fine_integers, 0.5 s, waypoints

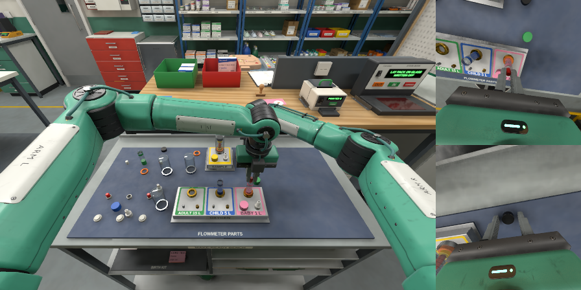R 742 -152 23, -2 0 -100, -1 -100 0, 42. L 485 -108 136, 1 0 -100, 0 -100 0, 11. Base. Head 0 41. Camera 141 -1 577, 75 0 -66, 0 -100 0
74191,-15216,2286,-31403,131,348,4191,48497,-10786,13579,31396,-78,105,1091,0,0,0,14,7170

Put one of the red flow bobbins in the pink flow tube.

74195,-15219,2284,-31394,132,283,1991,48524,-10809,13498,31331,-18,190,3591,-7,21,-1,-18,7170
